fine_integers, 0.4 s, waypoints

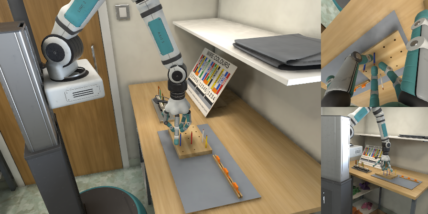R 422 -222 92, 0 0 -100, 97 -25 0, 22, tips 0 -19 147, 113 -37 129, 11 16 147, -11 15 146, -113 -37 129. Base. Camera 23 -912 630, 37 80 -48, 90 -44 -4
42235,-22198,9170,-24805,-19227,-21,2167,0,-1880,14656,11284,-3680,12915,1111,1573,14715,-1086,1490,14643,-11253,-3684,12942,0,0,0

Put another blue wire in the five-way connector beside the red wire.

42258,-22120,8844,-24882,-19114,-6,1187,0,-1380,14657,11256,-3632,12971,811,1073,14615,-786,1090,14643,-11271,-3698,12937,2,0,0
